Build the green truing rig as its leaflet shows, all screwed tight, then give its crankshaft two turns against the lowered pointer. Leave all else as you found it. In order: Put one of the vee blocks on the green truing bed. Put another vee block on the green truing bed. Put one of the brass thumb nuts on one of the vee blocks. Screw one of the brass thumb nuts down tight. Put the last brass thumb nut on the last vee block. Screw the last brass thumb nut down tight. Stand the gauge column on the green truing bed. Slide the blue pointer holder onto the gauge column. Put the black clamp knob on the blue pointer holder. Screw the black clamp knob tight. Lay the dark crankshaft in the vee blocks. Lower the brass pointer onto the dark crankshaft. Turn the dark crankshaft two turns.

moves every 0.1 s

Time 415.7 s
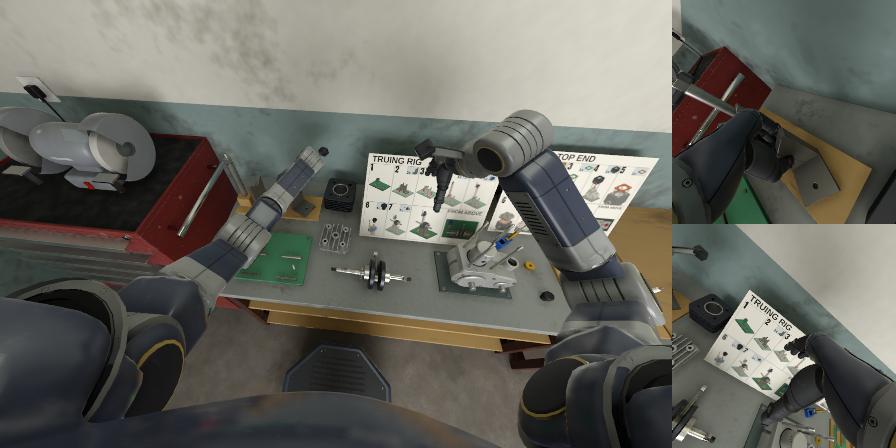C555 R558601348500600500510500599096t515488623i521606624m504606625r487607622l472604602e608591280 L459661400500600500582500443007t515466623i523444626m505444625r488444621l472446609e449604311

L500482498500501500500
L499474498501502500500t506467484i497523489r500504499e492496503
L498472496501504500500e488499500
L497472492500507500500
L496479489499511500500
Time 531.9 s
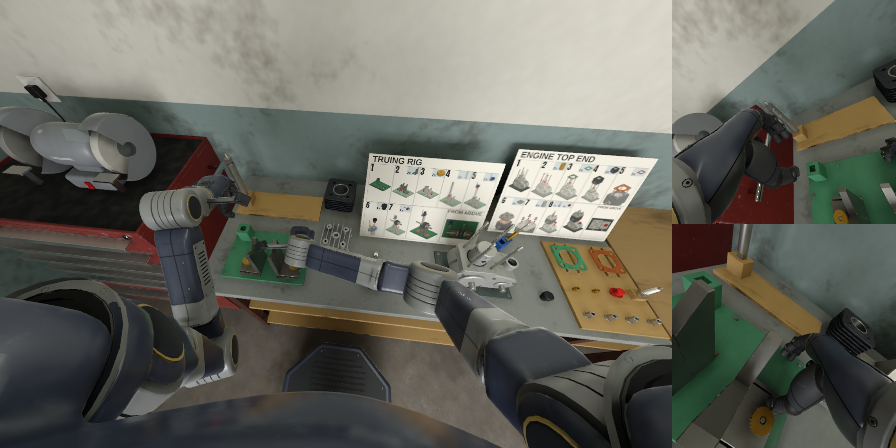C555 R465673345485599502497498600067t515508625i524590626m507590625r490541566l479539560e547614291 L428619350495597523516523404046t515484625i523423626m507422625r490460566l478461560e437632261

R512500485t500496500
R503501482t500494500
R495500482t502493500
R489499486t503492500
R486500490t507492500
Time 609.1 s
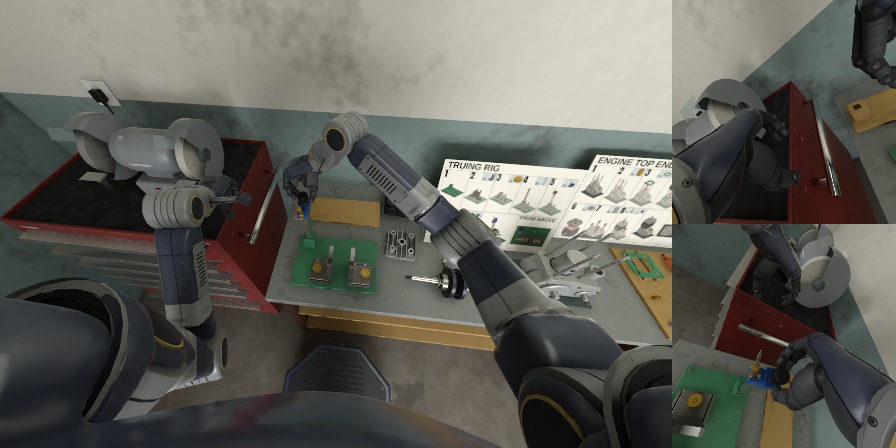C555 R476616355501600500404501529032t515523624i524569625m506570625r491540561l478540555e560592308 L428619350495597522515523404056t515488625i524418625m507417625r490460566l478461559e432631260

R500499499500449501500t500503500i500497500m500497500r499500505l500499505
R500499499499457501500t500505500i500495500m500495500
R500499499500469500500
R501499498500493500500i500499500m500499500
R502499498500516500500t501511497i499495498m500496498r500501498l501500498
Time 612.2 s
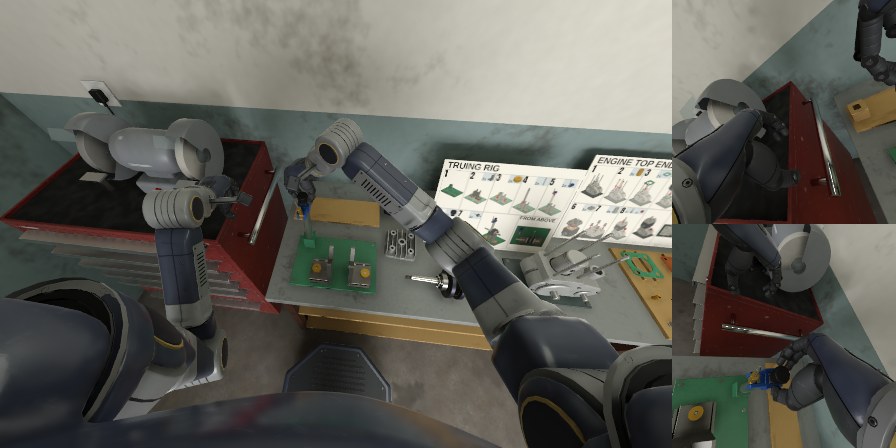C555 R476616355501600500415501553031t515523624i524570625m506570625r490541560l478541553e558596305 L428619350495597522515523404056t515488625i524418625m507417625r490460566l478461559e432631260

R500499499500448501500l501499506
R500499499500447501500i500499500r500500504
R500498499500453501500t500504500i500495500m501496500l500499504
R500498498500464501500
R501499498500486500500t500504500m500496500
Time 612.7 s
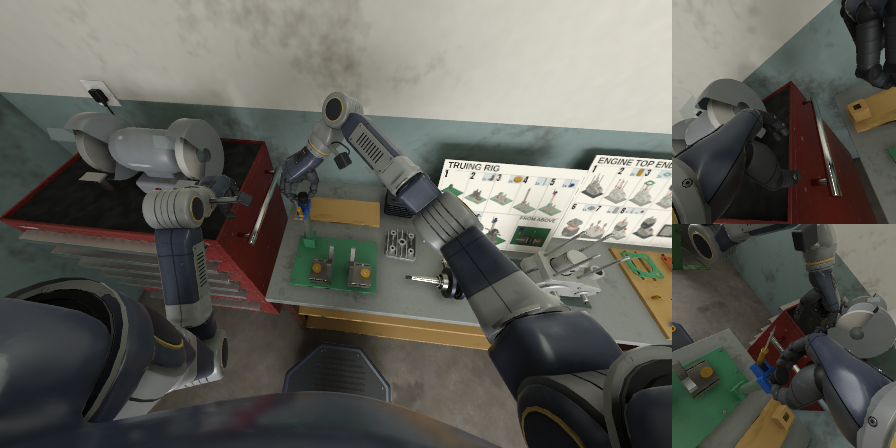C555 R476616355500600500405500468026t515526624i524566625m507567625r490540566l478539559e548584311 L428619350495597522515523404056t515488625i524418625m507417625r490460566l478461559e432631260

R501499498500510500500m500499500
R503500499501530500500t501513497i499494498m499495498r500500498l501500498e525518494
R503500499501544500500t503523493i498489497m499491496r500500497
R501500498500550500500l501501497e520526487
R500499498500551500500t504520494i498488497m500490497r500500497e505526486
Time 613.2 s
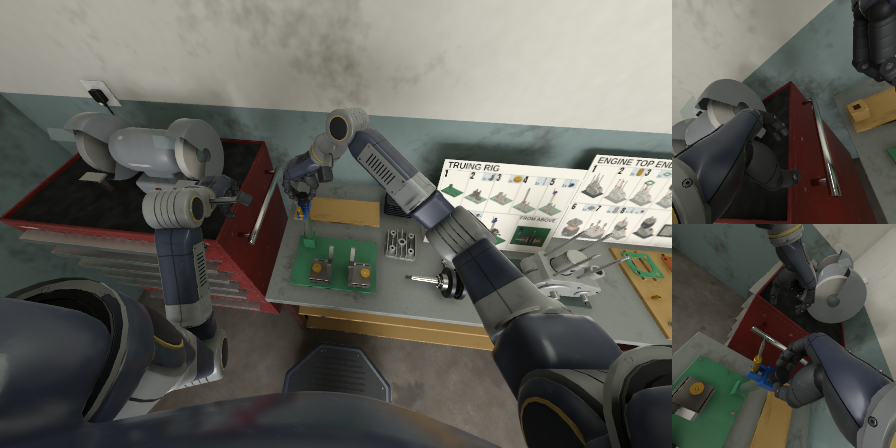C555 R476616355501600500403500525021t514529624i524565625m505565624r490540563l479539557e558594307 L428619350495597522515523404056t515488625i524418625m507417625r490460566l478461559e431631260

R500499499500552500500t504516495i498489497m500491497r500500497l501500498
R500499499500554500500t503515496m500492498r500500497l500500498
R500499498500555500500t503512497i499492498m500495498r500500497l500500498
R500499499500555500500t502510497i499493498l500500498
R500499499501549500500t502508498i499494499m500497499r500501497l500501498e470489505
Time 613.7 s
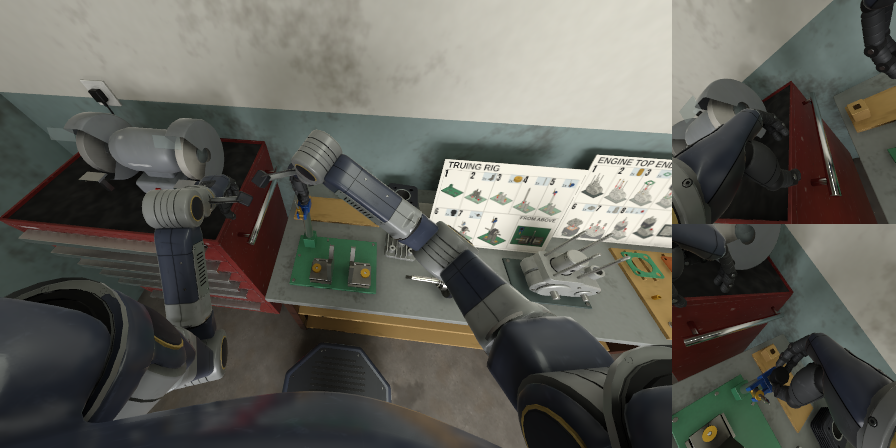C555 R476616355500600500470500595022t514528624i524565625m506565625r490540559l479540554e550599304 L428619350495597522515523404056t515488625i524418625m507417625r490460566l478461559e432631260

R500499499501538499500t502507498i499495498l500501498
R501499499500520499500t501504499i500497499m500499499r500500499l500500499
R501499498499496499500t500501500i500500499m500499500r500499501l500499501
R502499499500474500500t500499500i500502500m500501500
R502500499500457500500t500498500i500503500m500503500r500500501e532506499
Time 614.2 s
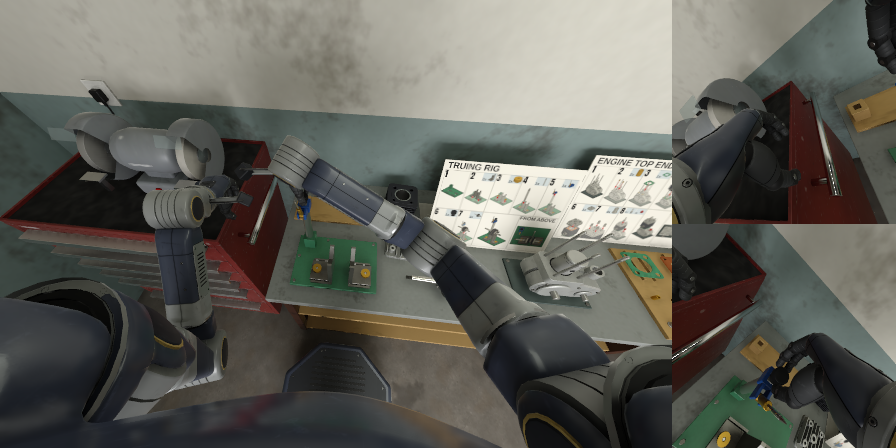C555 R476616355500600500486500599024t515526624i524566625m506565625r491540558l478540553e548598305 L428619350495597522515523404056t515488625i524418625m507417625r490460566l478461559e432631260

R502500498500449500500t500497500i500504501m500504500
R501499498500447500500i500503500
R500499499500448500500i500502500r500500502l500500502
R500499499500448501500r500500503l500500503
R501499499499448501500m501501500r500500504l500500503
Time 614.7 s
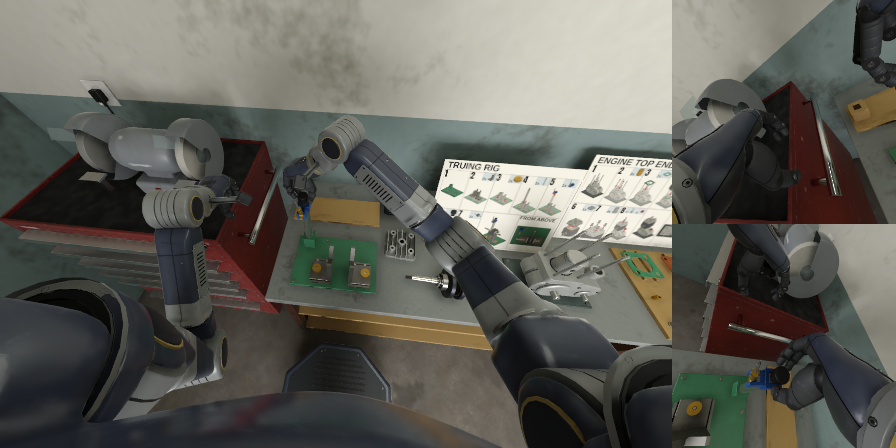C555 R476616355501600500410501544031t514524624i524570625m506569625r491540561l478539555e558596306 L428619350495597522515523404056t515488625i524418625m507417625r490460566l478461559e432631260

R501499499499448501500r499500504l500500503
R500499499500450501500t501505500i500495500m500496500r499500504l501500504
R500499499500459501500
R500499498500473500500m500496500r500500502
R501498498500497500500t501508498i499496499m500497499r500500499l500500499
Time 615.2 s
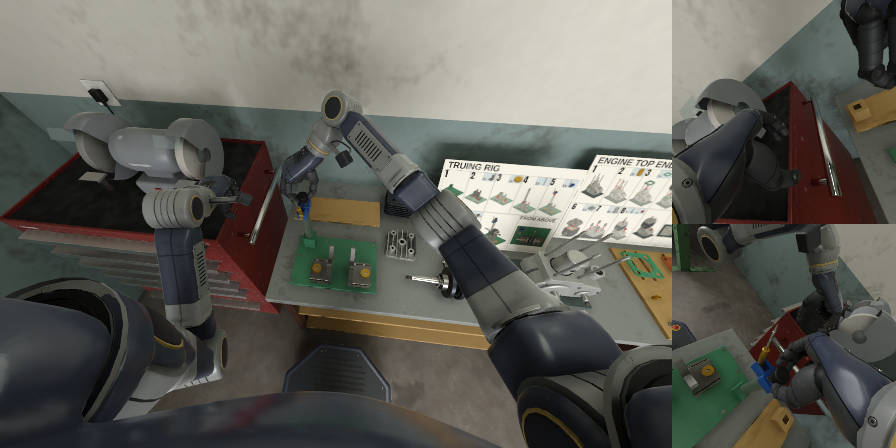C555 R476616355500600500406500466025t516526624i524566626m506566625r490540566l479539560e548584311 L428619350495597522515523404056t515488625i524418625m507417625r490460566l478461559e432631260

R502499498500521500500t501516495i498493497m500494497r500500497l500500497e518513496
R502500499501538500500t501520493i498492497m500492496
R502499499501548500500t501517495m500493497r500500497l501500497
R501499498500551501500t502520494i499490498m500490497r500500497e514525486
R500499498500552501500t502522493i499488497m499489496l501501498e501523487
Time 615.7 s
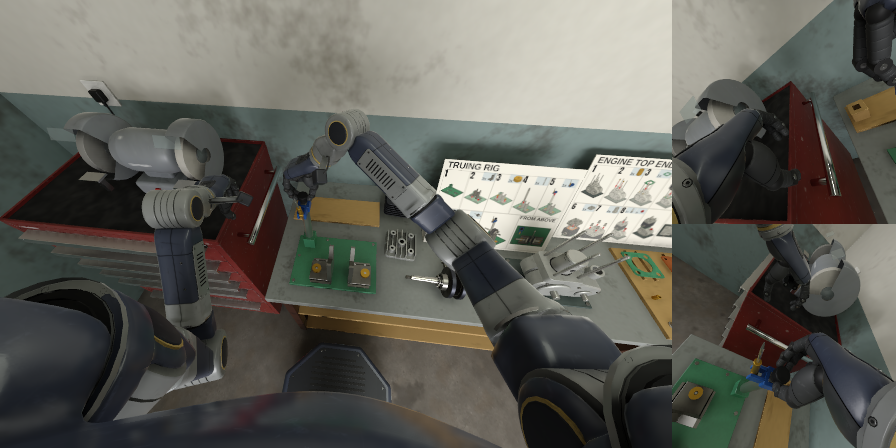C555 R476616355500600500406500534021t514529624i524565625m506566625r490540562l479539556e558595306 L428619350495597522515523404056t515488625i524418625m507417625r490460566l478461559e432631260

R500499499500553500500t503521493i499489497r500500497l500500498
R500499499500554500500t502518494i498491497m500490496l500500498
R500499499500555500500t502515496i498492498m500491497r500501497l500500498
R500499499500553499500t502513496i498493498m500493497l500501498e469491505
R501498499500544499500t502512497i499494499m500493498r500501498l500501498
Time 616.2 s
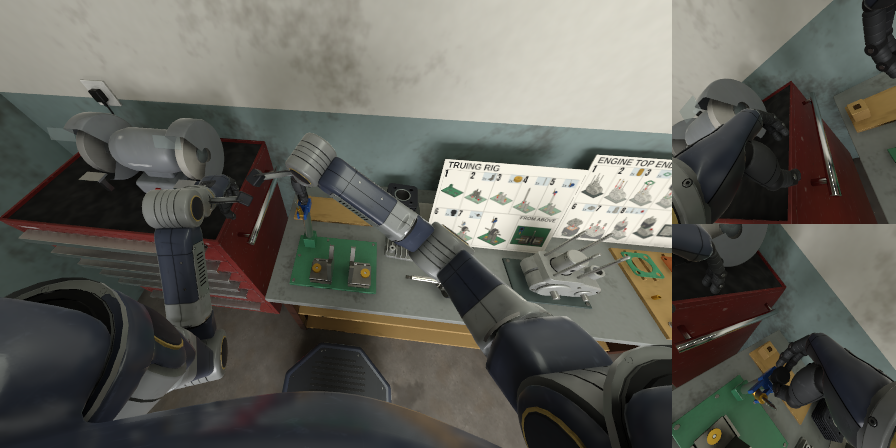C555 R476616355500600500479500598021t514529624i524565625m506566625r490541558l478540553e549599304 L428619350495597522515523404056t515488625i524418625m507417625r490460566l478461559e432631260

R501498499500532499500t502510498i499496499m500495499
R501499499500508499500t501504499i500498499m500498499r500500501l500499500e494494502
R502499499500484500500t500500499i500501500m500501500l500499501
R503499499500464500500t500498500i500502500m500502500
R502500499500451500500t499498500i500503500m500504500
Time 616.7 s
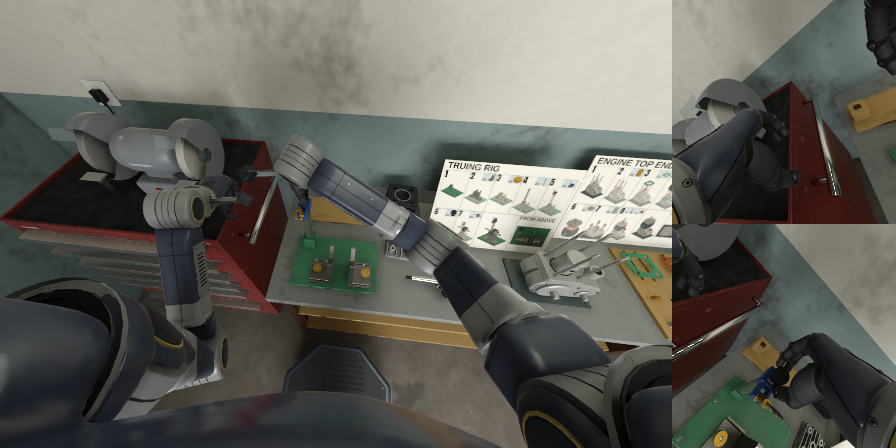C555 R476616355500600500478500597025t515527624i524567625m506567625r490541558l478540553e549598304 L428619350495597522515523404056t515488625i524418625m507417625r490460566l478461559e432631260

R501500499500446500500t499498500
R500499498500446500500i500502500m500501500e522496502
R500499498500446501500t500498500i500501500
R501499499499447501500r500500502l500500503
R500499499499448501500i500501500m500501500l501500503
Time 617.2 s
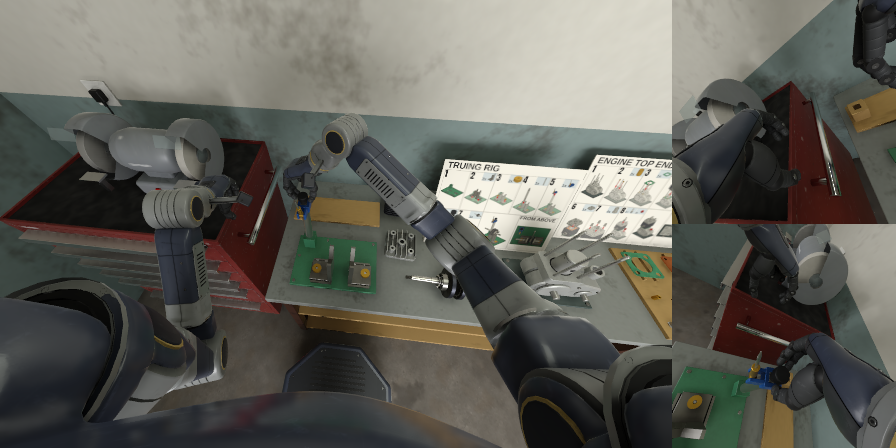C555 R476616355501600500406501533030t514524624i524569625m506569625r490541559l478540553e558595306 L428619350495597522515523404056t515488625i524418625m507417625r490460566l478461559e432631260

R500499499500448501500t501501500i500499500m500499500r500499507l501499506
R500498499500455501500t501504500i500496500m500495500
R500498499500466501500m500495500
R500499498500488501500t500501500i500499500m500499500
R501499498500512500500t500510498i499496499m500497499r500501499l500501499
